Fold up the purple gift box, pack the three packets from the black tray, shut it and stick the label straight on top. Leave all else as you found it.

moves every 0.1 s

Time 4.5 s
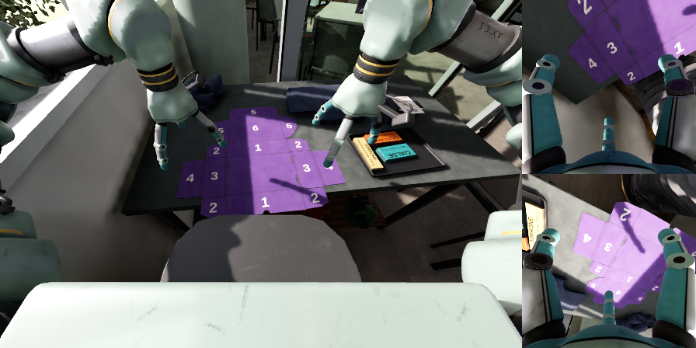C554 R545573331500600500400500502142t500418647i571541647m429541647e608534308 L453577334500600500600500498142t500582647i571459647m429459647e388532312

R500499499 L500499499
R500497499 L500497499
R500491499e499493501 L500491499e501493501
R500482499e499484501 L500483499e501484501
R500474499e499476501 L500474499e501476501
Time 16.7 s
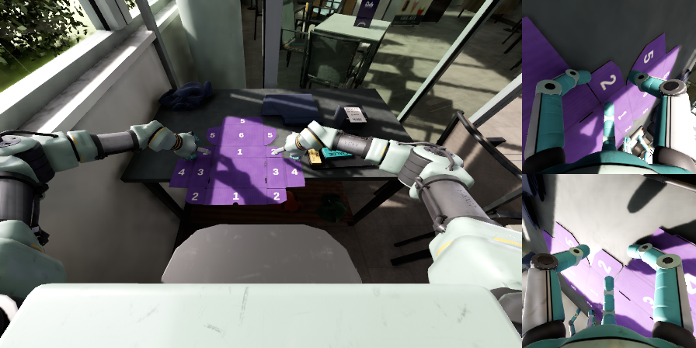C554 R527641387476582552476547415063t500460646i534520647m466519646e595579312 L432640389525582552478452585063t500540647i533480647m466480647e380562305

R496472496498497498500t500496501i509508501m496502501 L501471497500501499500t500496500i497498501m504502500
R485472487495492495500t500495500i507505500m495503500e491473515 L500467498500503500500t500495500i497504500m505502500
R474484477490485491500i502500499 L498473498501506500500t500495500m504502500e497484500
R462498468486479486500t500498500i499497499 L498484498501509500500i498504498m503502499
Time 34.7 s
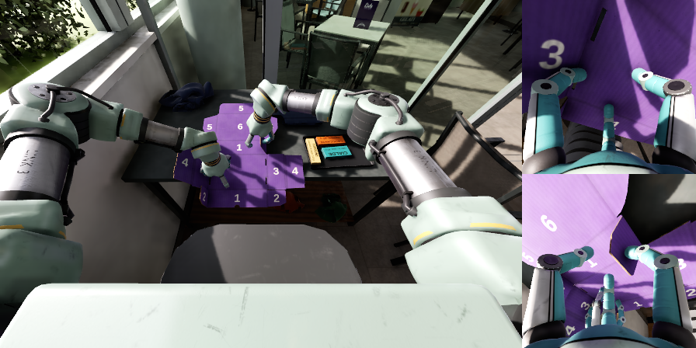C554 R493624388486595530533533411052t500466647i530517647m471517647e559557330 L458644358500597525552479583074t500545646i539478647m461478647e404548324

R473519505 Lm496505501
R481518505
R488513504i498499500
R495507503 Li499503501
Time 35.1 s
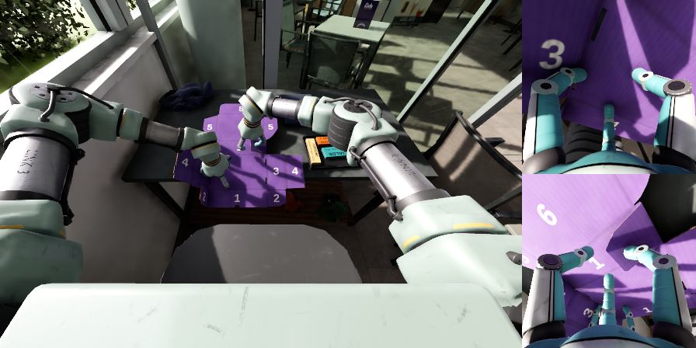C554 R486630390487595529533532411051t500466647i528517647m471517647e549561330 L458644358500597525552479583074t500546646i539478647m461478647e404548324

R498503501 Li499502501
Li499502500
Ri500499499 Lm496504501
R501500501499500500500 Lt500501501
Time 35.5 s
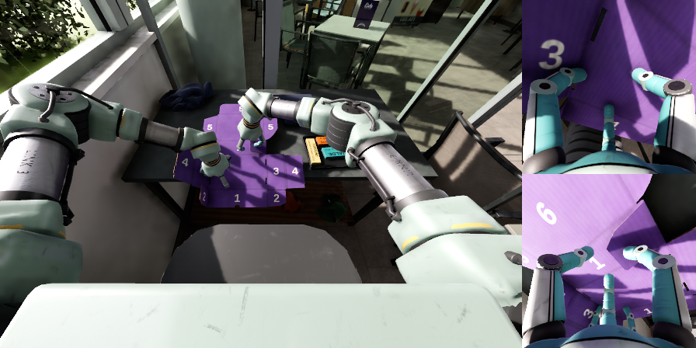C554 R486630390487595530533532411051t500466647i528516646m471517647e548562330 L458644358500597525552479583074t500546646i539478646m461478646e403548324

R501500501
Ri501500500
hold
Ri501501501
hold
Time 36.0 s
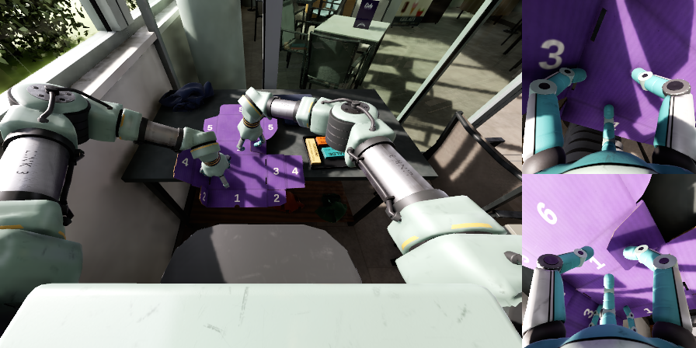C554 R486630390487595529533532411051t500466647i529516646m471517647e548562330 L458644358500597525552478583074t500545647i539477646m461477646e403548324

Ri501501501 Lt500501500i499503501
R501501501
R501502502i501501500
Li499503502m495505502
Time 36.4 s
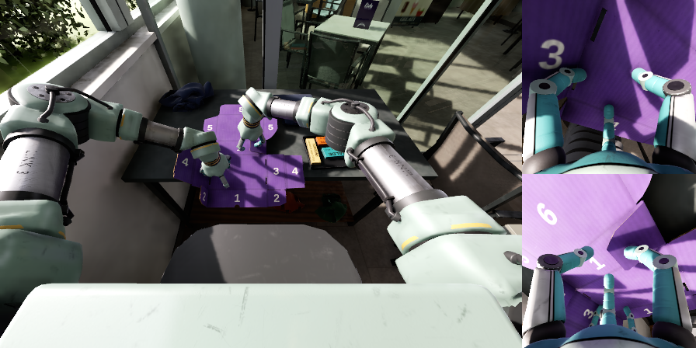C554 R486631390487595529533532411052t500466647i529517647m471517647e547562330 L458644358500597525552479583074t500545647i539477646m461477646e403548324

hold
hold
R511482497 Lm495504502
R522465492
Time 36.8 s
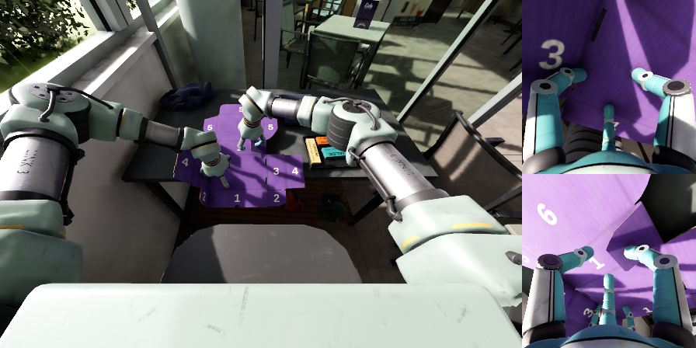C554 R487628389487595529533532411052t500466647i529517646m471517647e548561330 L458644358500597525552479583074t500545647i539477646m461478646e404548324

R534453490501500502500
R541458492501500505500
R545472507502503515500
R547487524504506525500
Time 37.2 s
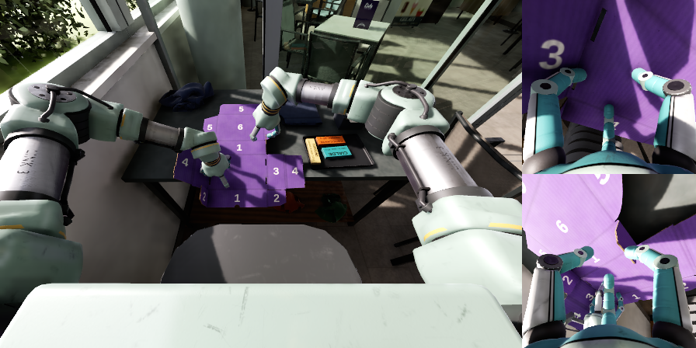C554 R501614389477592532527537411052t500466647i530517647m471517647e568553330 L458644358500597525552479583074t500545647i539477647m461478646e404548324

R548501540506510535500
R548508550507512540500 Lt500501500
R546514552507513540500 Lt500501500
R541519549507512536500 Lt500501500
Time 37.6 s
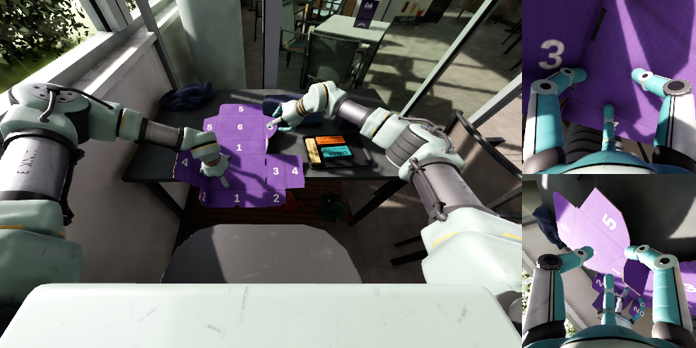C554 R516616405444570544494550413052t500466647i530517647m471517647e586570321 L458644358500597525552479583074t500545646i539477647m461477646e403548324

R527527539505510526500 Lt500500501
R512534529504506516500 Lt500500501
R493534517502503508500 Lt500500501
R481527510 Lt500501500i499503501m494505502
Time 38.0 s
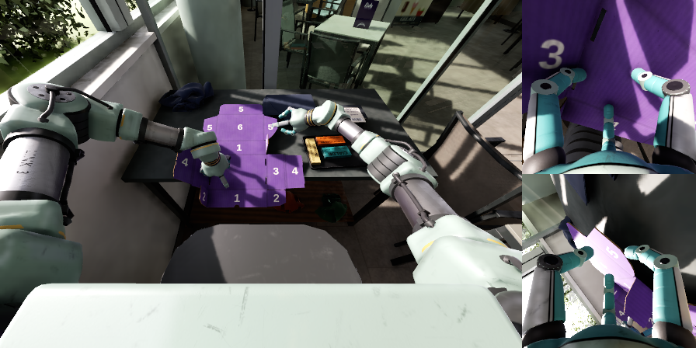C554 R520627415435556551478551417052t500466647i530517647m471517647e581584318 L458644358500597525552479583074t500545647i539477647m461477646e403548324

R472514504501499500500
R469503500503497498500
R475493495507492496500 L499512503497499500500
R484488490511487495500 L499512504494499500500
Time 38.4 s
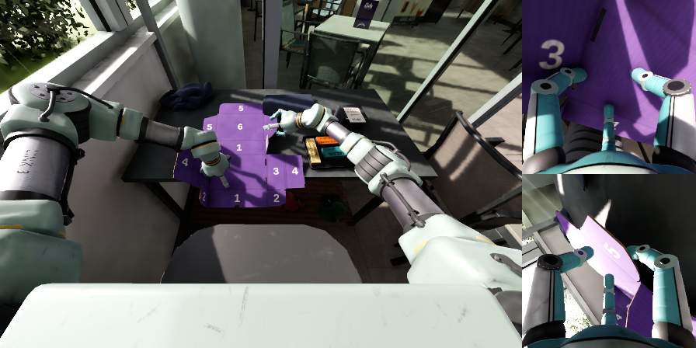C554 R511628415433555550484556418053t500466647i530518647m471517647e574586320 L458644358500597523552481583074t500545647i539477647m461477647e404548324

R493485487514483494500i499499500 L499513504491499500500
R496485485515481493500 L500513504490500499500t500500499
R497486484516480493500 L499513504490499500500t500501500
R498487482517480493500i496499499 L499513503490499500500t500500501m494505501
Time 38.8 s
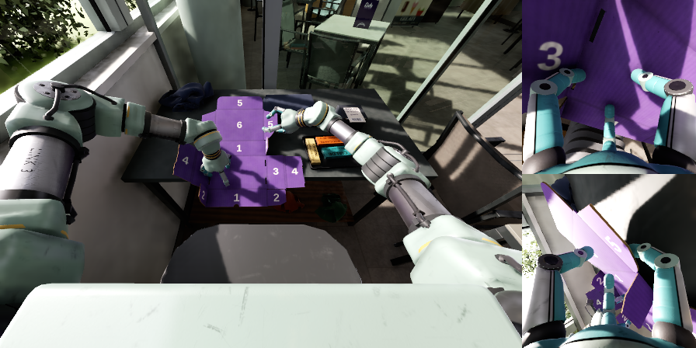C554 R509623409427552544508571430054t500466647i533518647m471517647e578585319 L458644359499599511552491585075t500544645i539476647m459478648e405548325

R499488479517479494500i495499499 L499513502489500500500t500501501
R501488476518479494500i493499499 L498513501490500499500i499506500m497504500
R502486473519477494500 L498513500492500499500t500503502m498503500
R502486469521475493500i492498498 Li499507500m500502500
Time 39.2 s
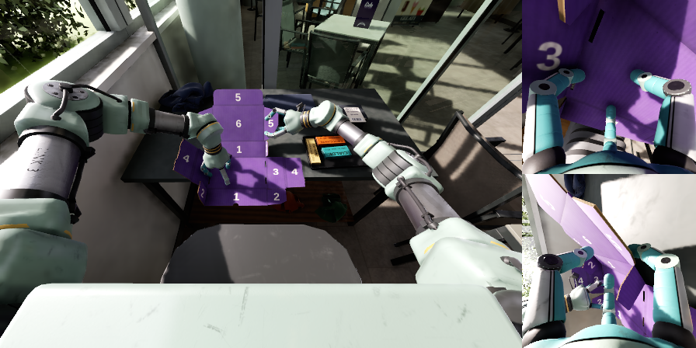C554 R509619400421549536530583453054t500466647i533518647m471517647e584586315 L458644359500600501552499586075t500543646i539475646m457480647e407548325

R503486466522473494500i491498498 Lt500504502m500502500
R504488465523473494500 Li499507501m501502500
R505490464523473495500i492497498 Lt500505501m502501500
R505493464523473496500 Lm503501500
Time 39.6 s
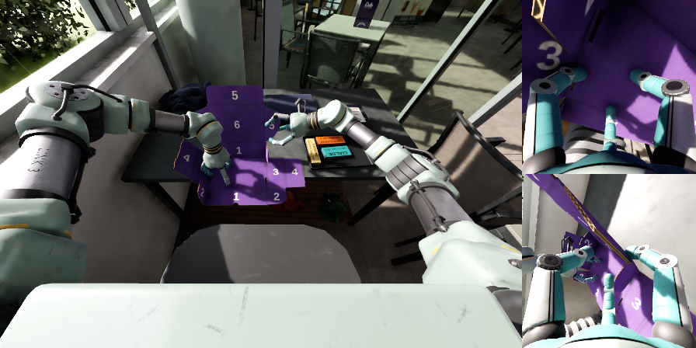C554 R510615387415547522547588490052t500466647i529518647m471517647e591586312 L458645359500600501552499586075t500543647i540479646m457479647e408549326

R505495466521474497500i493497498 Lt500506501i498504501m504501500
R504497470519477498500 Lm504500500
R503498478514483498500 L498512498m505500501
Ri496497499 Lt500507501i497503501m506500501
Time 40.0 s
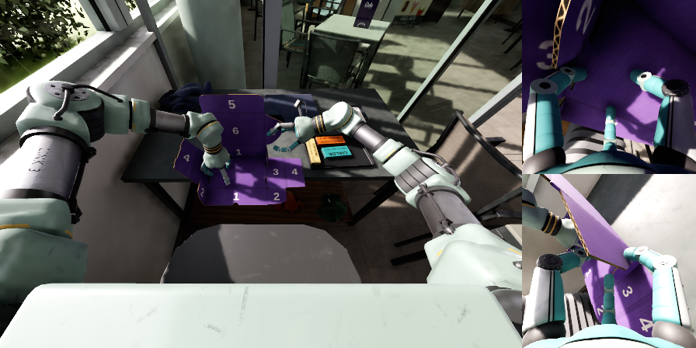C554 R512614377412547510548585522051t500466647i527518646m471517647e596586309 L458645359500600501551499586075t500543647i540479646m457479646e408549326

R500500504497502500500 Lm507499501
R499501518488513501500i498496499 Lt500508501
R499503532479524503500 Lm508499500
R500504541474531504500 Lt500508501
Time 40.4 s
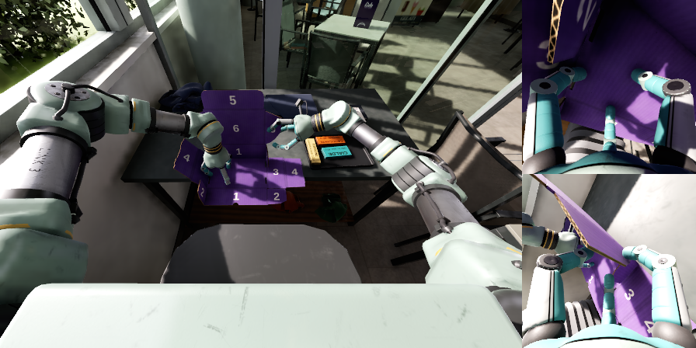C554 R512614384413547517547588500050t500466647i527515646m471517647e594586310 L458645359500600500551500586076t500545647i540479647m458479646e408549326

R503508545471534505500i498499500 Li496502501m509498500
R508511544472534506500i499500500 Lt500503500i496501500m506498500
R516513534476530505500i500501500 Lt500496499i493503499m507502499
R524511519480525504500 Lt500491499i489505499m510505499
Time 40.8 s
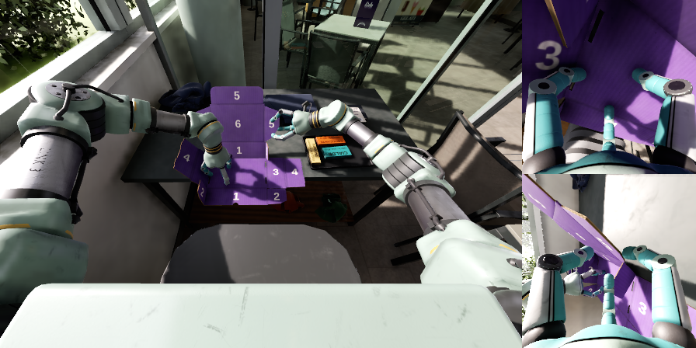C554 R516619398420549534533584456050t500466647i527515646m471517647e590585313 L458645359500600500552500586075t500546646i540477646m460477645e408549326

R526504492480519498500i500501500 L497512497500500500500t500490499i488506499
R521498466478515491500i502501501
R513492447474513485500i502501501e537470490 Lt500496500i493505500m506504501
R505491437471513482500i502501500e527466496 Lt500499500i499501501m502501501
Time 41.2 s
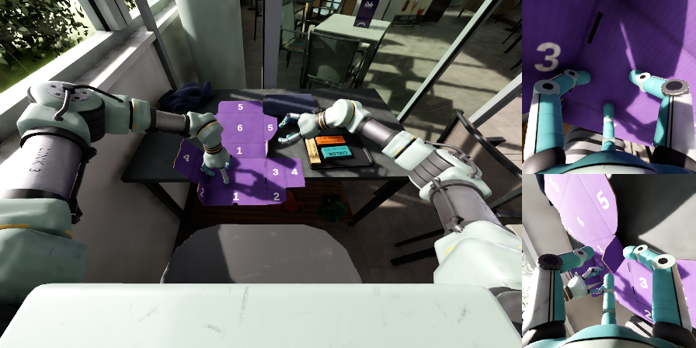C554 R523618386432566532529564429051t500466647i528516647m471517647e600579309 L458645359500600501551499586064t500541646i533481645m466480645e408549325

R501493433471513481500i501501500 L497511495t500501500i502499501m500500501
R499497430472512482500 Lm498499501
R499507428478509487500 Li503498501
R499517428485506493500 Lt500501501m497498502
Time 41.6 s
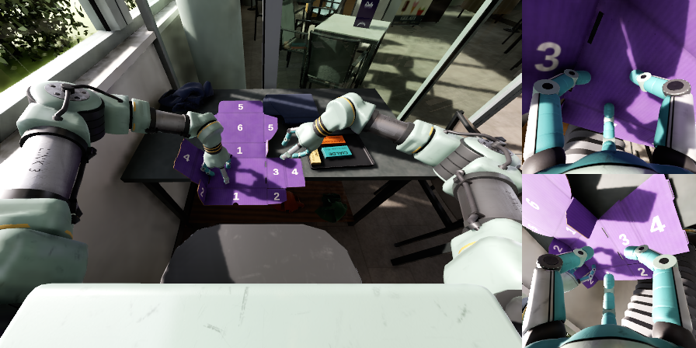C554 R524619361450585517527534410052t500466647i529517647m471517647e607569308 L458645359500600501551499586064t500542646i533481645m466480645e408549325

R499528431492503498500 Li504497502
R498533436496501501500 Lt500502501
R497536447499500502500
R496537460500500503500 Lm496498502
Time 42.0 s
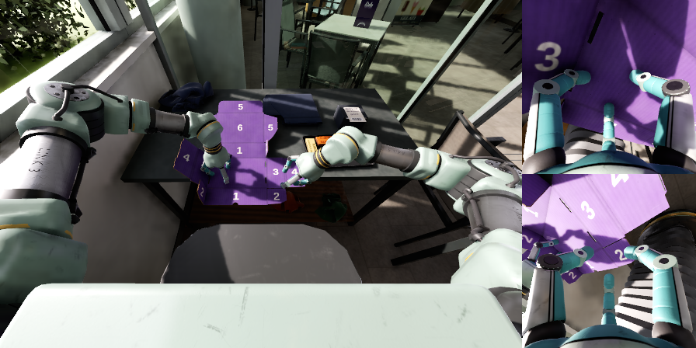C554 R523631339450585514525530408052t500466647i529517647m471517647e614576299 L458645359500600501551499586064t500542646i534481645m466480645e408549326

R496537476
R496538488
R492532496
R488524499
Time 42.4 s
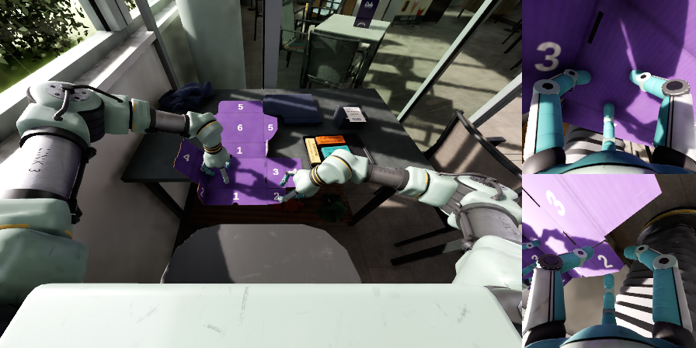C554 R521644335449585514525530408052t500466647i529517647m471517647e614584295 L458645359500600501551499586064t500542646i533481645m466480645e408549326

R483509500
R481497500499500499500
R481483500499500498500 Li505497502
R481474500499500496500
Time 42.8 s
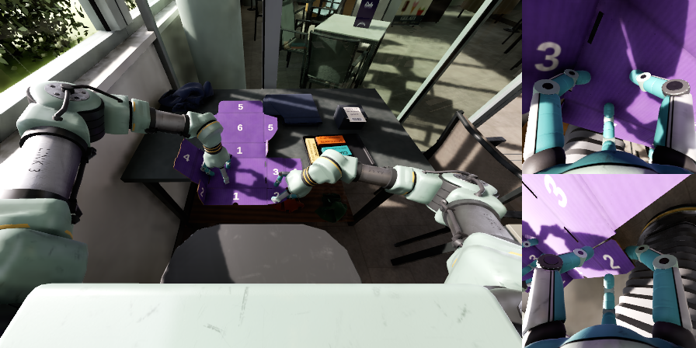C554 R515643335450585513525529408052t500466647i530517647m471517647e609586298 L458645359500600501551499586064t500542646i533481645m466480645e408549326

R479470500499500493500
R475471501497500488500
R470476501496500483500
R466482501495500480500
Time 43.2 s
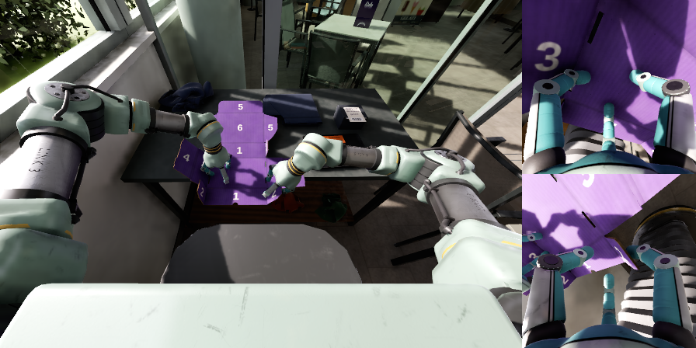C554 R507634335463592510529522407053t500466647i531518647m471517647e599580310 L458645359500600501551499586064t500542646i534481645m466480645e408549326

R463489501495500479500i498499499
R462496501495500481500i497498499
R462503500496500485500
R465509500497500491500
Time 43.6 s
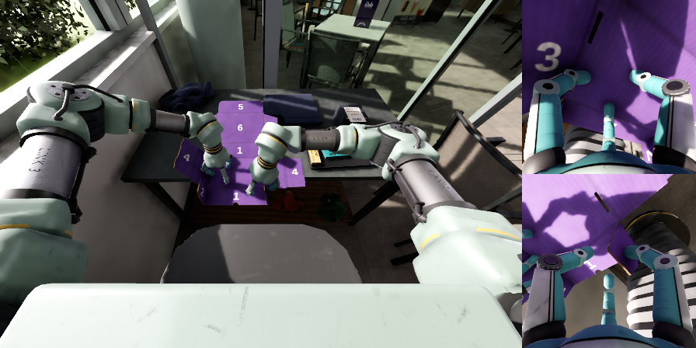C554 R494633336484599504532509406052t500466647i530517646m471517647e576571324 L458645359500600501551499586064t500542646i533481645m466480645e408549325

R469515499
R474519500i498499500
R481518499
R488512500
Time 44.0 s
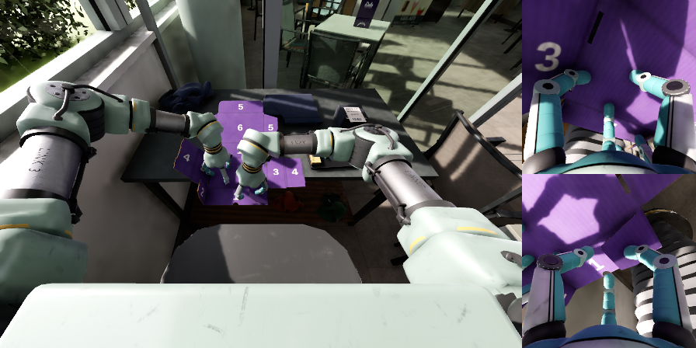C554 R486639335486599503533508406051t500466647i529516646m471517647e564574326 L458645359500600501551499586064t500542646i533481645m466480645e408549325

R494506500
hold
Ri499500500
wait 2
Ri500501500
hold
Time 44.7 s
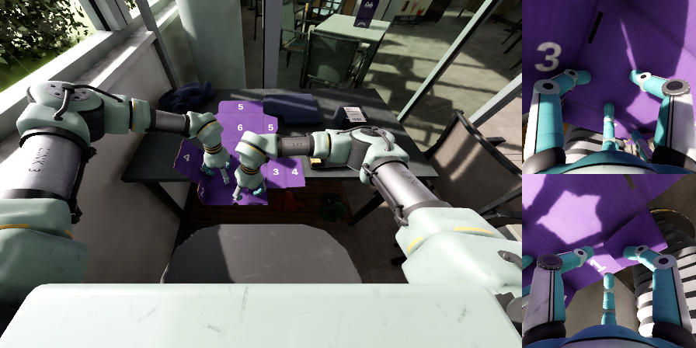C554 R485640336486599504532508406051t500466647i528517646m471517647e562576325 L458645359500600501551499586064t500542646i533481645m466480645e408549325

R500499499
Ri501500500
R499499499500500499500
hold
Ri501501501
hold
